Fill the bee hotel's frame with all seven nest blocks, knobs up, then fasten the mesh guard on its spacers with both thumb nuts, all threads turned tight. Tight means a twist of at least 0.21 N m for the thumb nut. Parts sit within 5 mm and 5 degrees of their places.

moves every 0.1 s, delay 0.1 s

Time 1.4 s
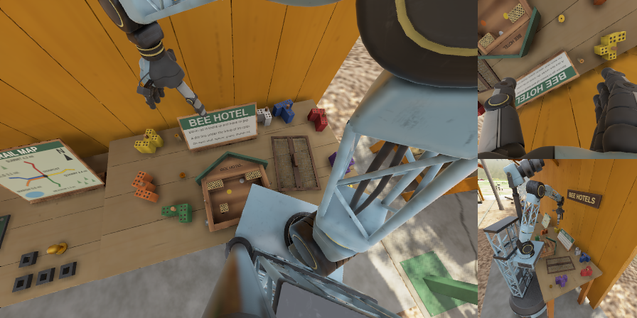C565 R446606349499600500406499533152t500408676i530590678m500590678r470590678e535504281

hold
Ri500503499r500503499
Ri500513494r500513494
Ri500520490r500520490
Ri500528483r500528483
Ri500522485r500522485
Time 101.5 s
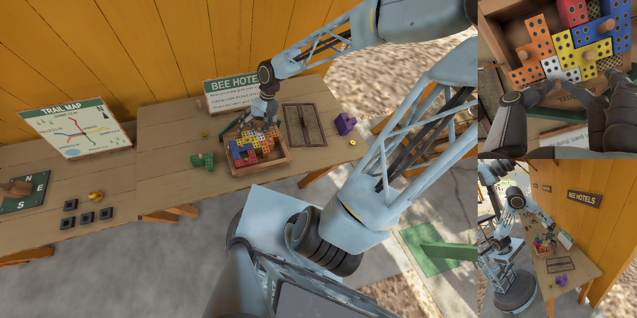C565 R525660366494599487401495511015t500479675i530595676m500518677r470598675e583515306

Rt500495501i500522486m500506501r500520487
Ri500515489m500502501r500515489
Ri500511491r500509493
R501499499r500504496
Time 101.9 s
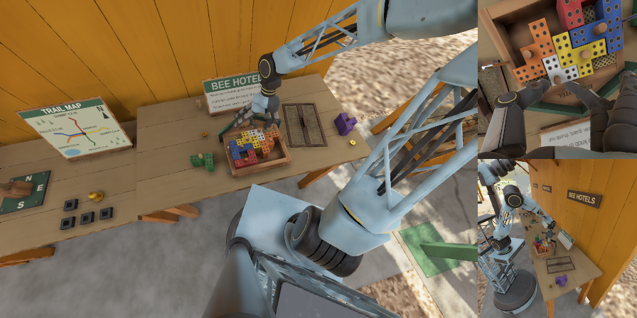C565 R525656366494599487401495511030t500473676i530617663m500526678r470620661e582514304

R509493501r500504496
R521487503501499500500i500502498r500505496
R536488505501498500500
R546494507501497500500
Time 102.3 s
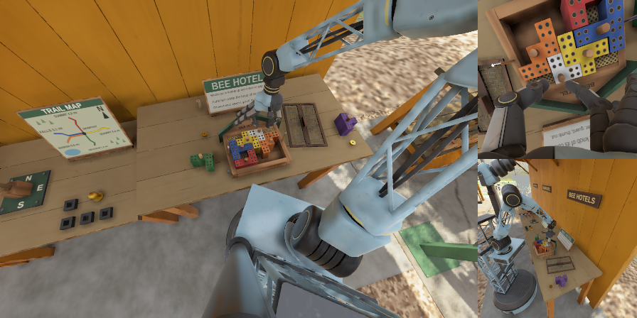C565 R529653367494599488401495510030t500472676i530624658m500526678r470621660e584512300

R551499509501496500500r500501499e522501488
R552501508502496500500e523502490
R553502508502497500500
R552501508502497499500
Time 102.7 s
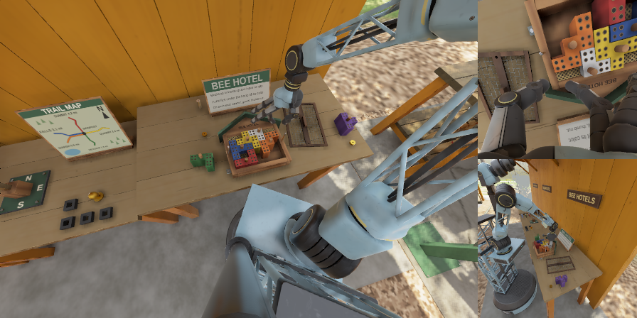C565 R550652370494599489400495505030t500472676i530624657m500526678r470625657e592512295

R551501509502496499500
R551501509502496500500
R552502508502497500500
R553502508502497499500
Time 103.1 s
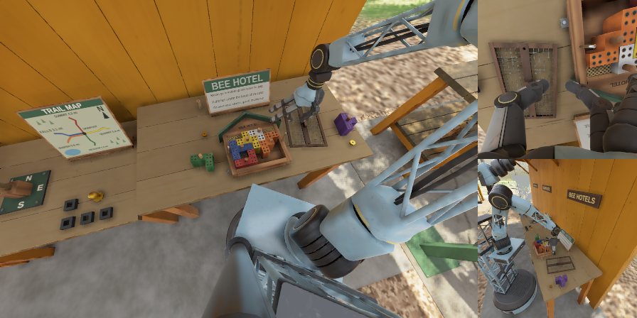C565 R572652374494600492400494499030t500472676i530624657m500526678r470625657e601513291

R552501508502497499500
R552501508501497500500
R552501508502496500500
R551502508502496499500
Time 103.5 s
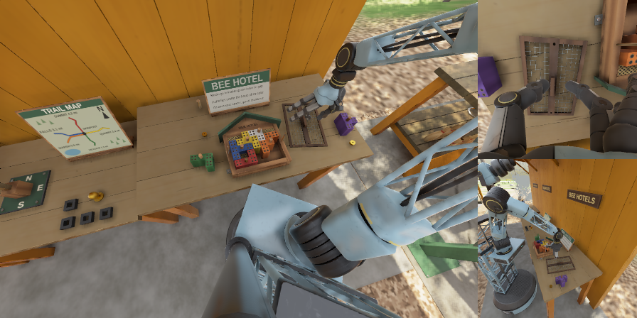C565 R597653378494600494400494494030t500472676i530624657m500526678r470625657e613517288

R551502508502497499500e525512496
R552501509502497500500e526514496
R553501508502497500500e524514496
R551502508502497500500
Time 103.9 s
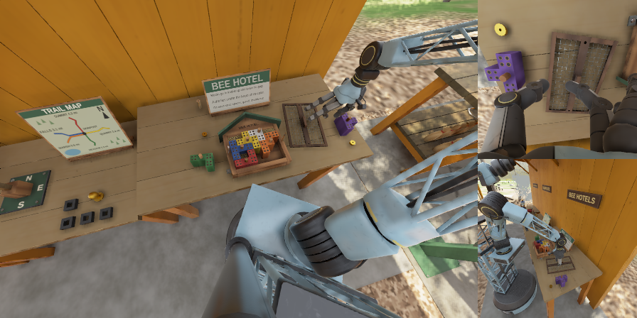C565 R620654382494600497401494488030t500472676i530624657m500526678r470625657e623523287

R550506508502496500500
R548512508502497499500
R534519506501498499500
R519523503501499499500
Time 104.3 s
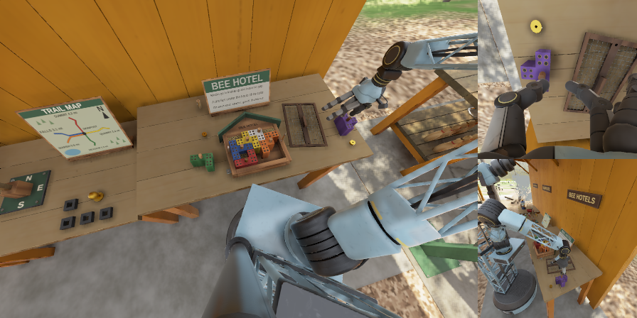C565 R640657386494600499402494483030t500472676i530624657m500525678r470625657e633531288

R508516502
R502506500
hold
hold
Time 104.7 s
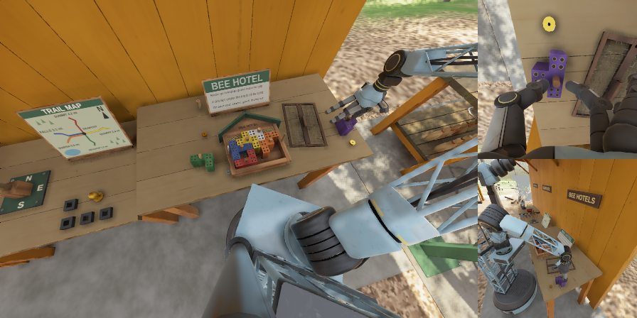C565 R644663386495600499402495483030t500472676i530624657m500525678r470625657e635533289

R501502500t500502500m500498500
R502504499t500503499i500500501m500495498r500499501
R502505499500500501500t500511496i500497503m500483494r500496504
R501503500t500502500i500500501m500498500r500500499
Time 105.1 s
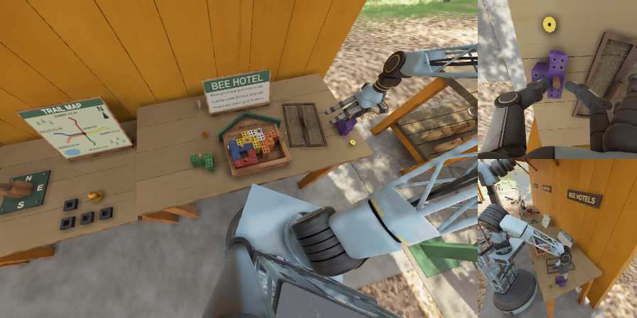C565 R644664386495600500402495483027t500473676i530625657m500524678r470625657e635533289

Rt500503500m500497500r500500499
Rt500508498i500496504m500490497r500498501
Rt500517494i500492507m500476490r500496504
Rt500522490i500490508m500469484r500494504
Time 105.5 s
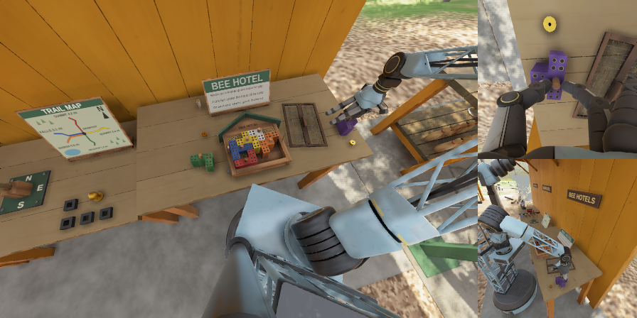C565 R645664386494600500402494483014t500479675i530623659m500516676r470619662e636534289

R500499500t500522490i500491507m500470484r500494504
R500491500t500523490i500492505m500469483r500493505
R500481500i500494504r500492505
R500473499i500494504r500492505
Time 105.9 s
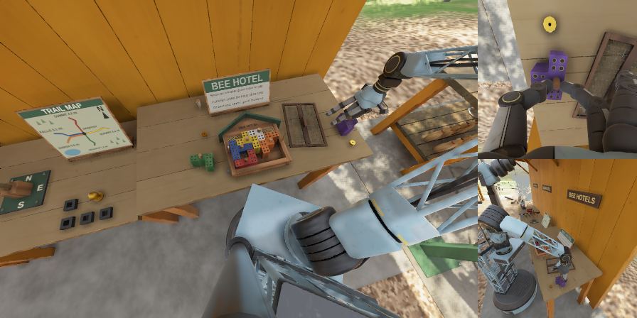C565 R644663386494600499402494483009t500481674i530612668m500514675r470611667e636533289

R500472499i500492505m500468483r500494504
R500482500i500494504r500494503
R500493501
hold
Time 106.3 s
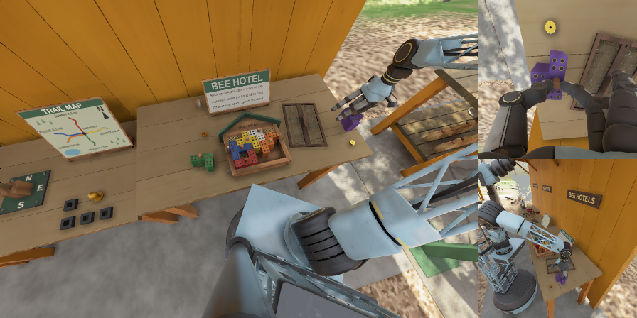C565 R645653386494600500402494483009t500482674i530604673m500514675r470603673e633529286

Rr500496502
R498499499500501500500i500501499r500496502
R492495496500507500500
R485491493500513499500
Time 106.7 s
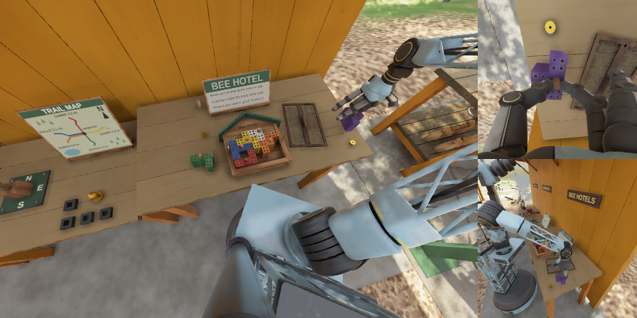C565 R644653386494600500402494483009t500482674i530603673m500514675r470598675e633529286

R480490491500517499500i500498501r500498501
R479491491500518500500
R480492491500518500500e482485493
R480492491500518500500i500497501
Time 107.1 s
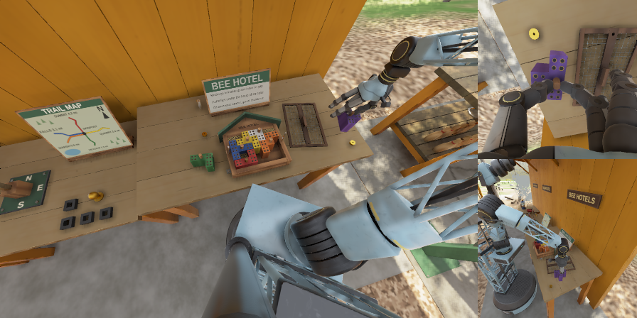C565 R636649382495600501401495509009t500482674i530602674m500514675r470595676e623521282

R479493491500519500500
R479493490500519500500
R479492491500518500500i500496501
R479492491500518501500
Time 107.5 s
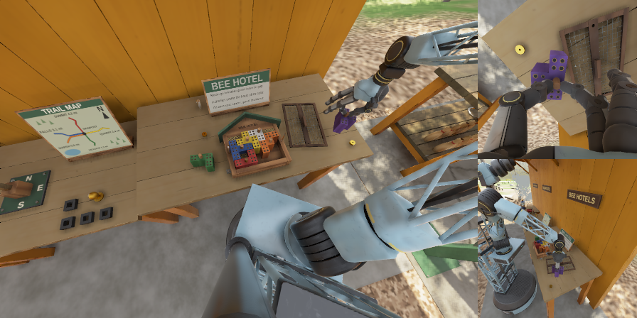C565 R627647378496600503407495536009t500482674i530599675m500514675r470595676e613514280

R480493491499518501500
R480493490499518500500
R479492491500518500500
R479492491500519500500
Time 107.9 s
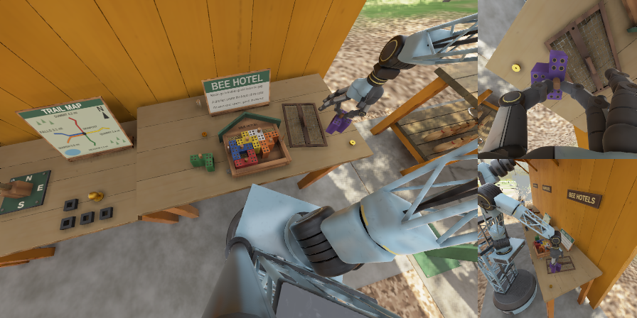C565 R619644375496600503418495557009t500482674i530595676m500514675r470595677e605510278

R480492491500519500500
R479493491499518500500
R479492491500518500500
R480493491500518500500
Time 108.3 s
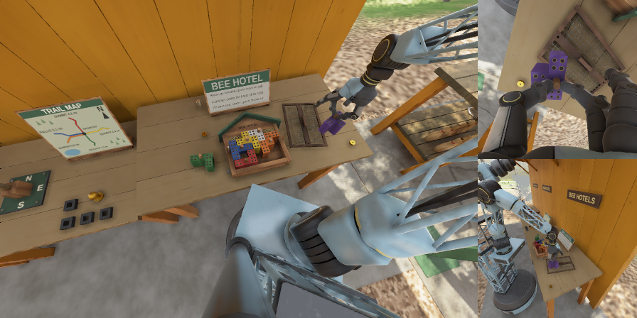C565 R611641371497600504437495578009t500482674i530595676m500514675r470595677e595505275

R480492491500519500500
R479493491499518500500
R479493491499518501500
R480493490500518501500
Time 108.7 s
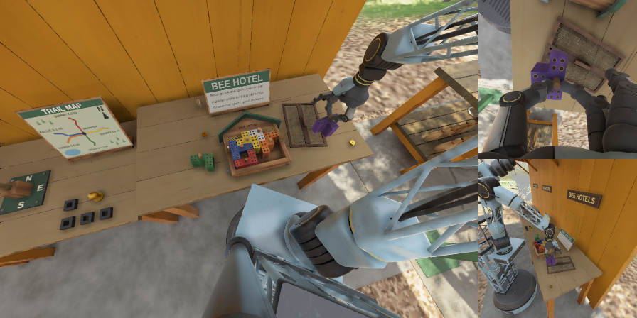C565 R602638367499600505461495592009t500482674i530595676m500514675r470595677e585502271

R480492491500519500500
R479492491499519500500
R479493492499518500500
R480493491500518500500
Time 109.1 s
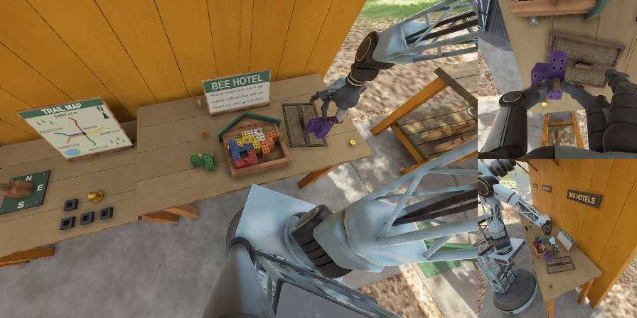C565 R592635363500600505492495600009t500482674i530595676m500514675r470595677e574499266

R479493490500518500500
R479492491500518500500
R480492492500518500500
R480493491500519500500
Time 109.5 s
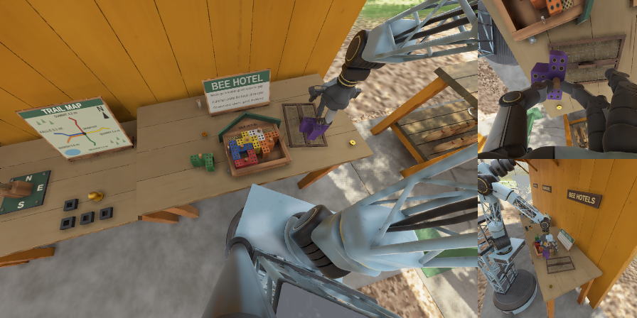C565 R584632359501600505515495599009t500482674i530595676m500514675r470595677e568498262

R480493491500519501500
R480493491500518501500
R480492491499518500500
R479493491499518500500
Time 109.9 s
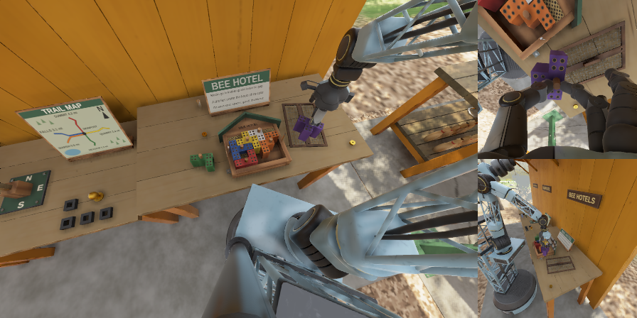C565 R575629355502600505542495591009t500482674i530595676m500514675r470595677e561497256

R479493492500518500500
R479493491500519501500
R480492491500519501500
R480493492500518500500
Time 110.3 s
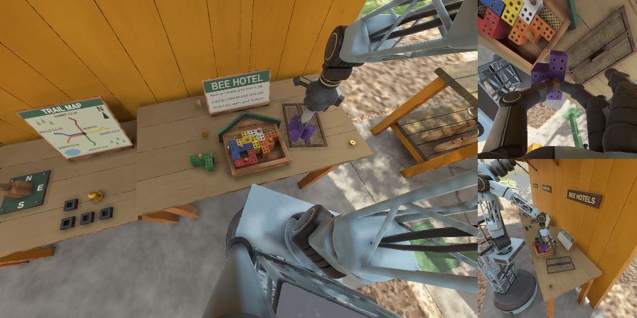C565 R565626351503600503568496573009t500482674i530595676m500514675r470595677e554496250

R480494492500518500500
R480497491499518500500
R480501491499518501500e488501493
R480507492500518501500e491501496
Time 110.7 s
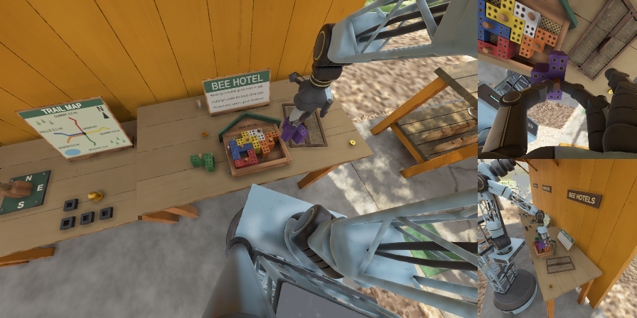C565 R558624348504600502584495555009t500482674i530595676m500514675r470595677e550497247

R482520492500517500500
R485532494500513500500
R492537497500507501500
R497532499
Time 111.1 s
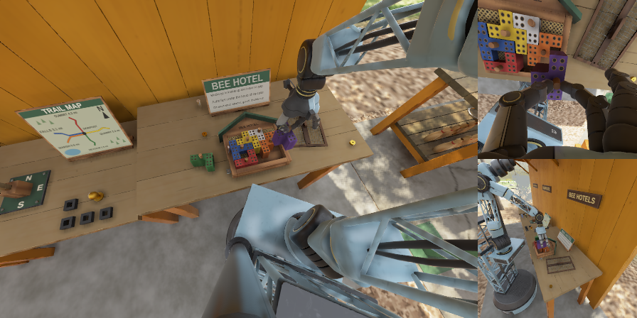C565 R550632344504600501594496533009t500482674i530595676m500514675r470595677e551497249

R499519499
hold
hold
hold
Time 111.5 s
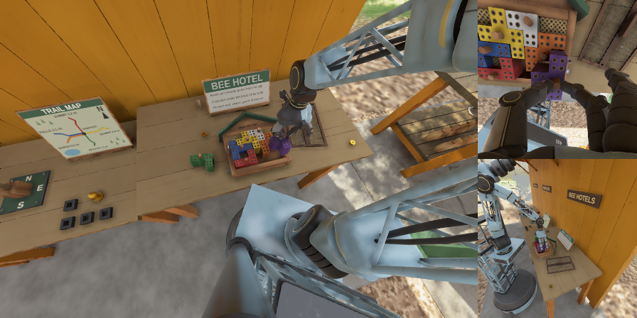C565 R549641344503600501595497532009t500482674i530595676m500514675r470595677e558497256

R501499501500501500500
hold
R501502500501500500500
R502506500
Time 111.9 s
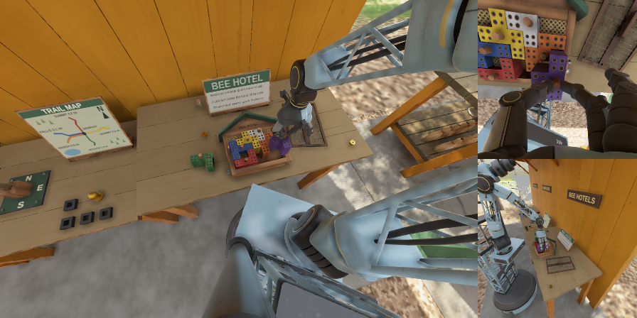C565 R549641344504600501595496531009t500482674i530595676m500514675r470595677e558497256

R503509500501501500500
R502511500
R500517500
R500525499
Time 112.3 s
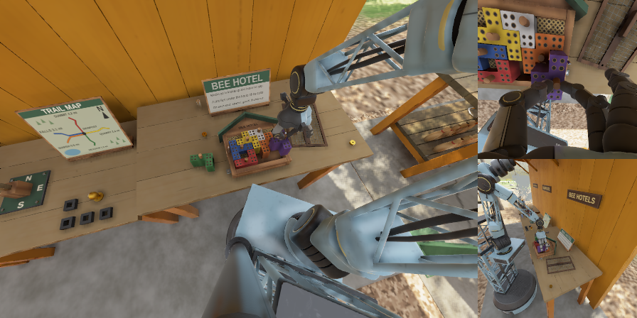C565 R550646344504600502595496530009t500482674i530595676m500514675r470595677e562497261

R500530500
R500530500
R499525500
R500516500
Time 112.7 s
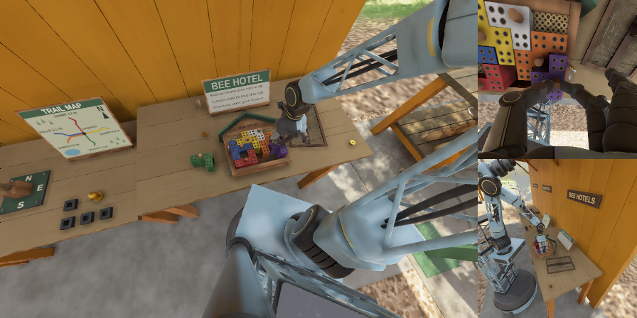C565 R550658344504600502595496530009t500482674i530595676m500514675r470595677e572500274

R500508500501499500500
hold
hold
hold
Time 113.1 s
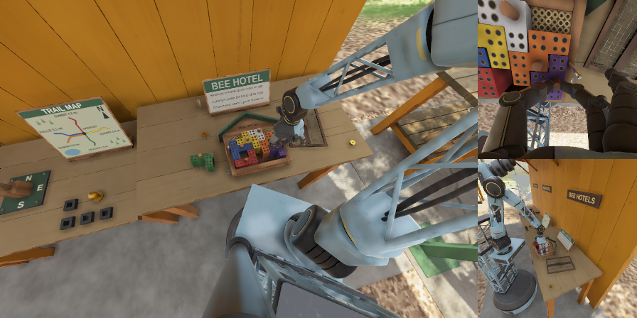C565 R550662344503600503595496531009t500482674i530595676m500514675r470595677e572501276

Rt500517493i500499501m500475488
Rt500506498i500499500m500491497
Rt500499500i500500499m500500501
Ri500501500m500501500
Ri500501500
Rt500500499m500501499
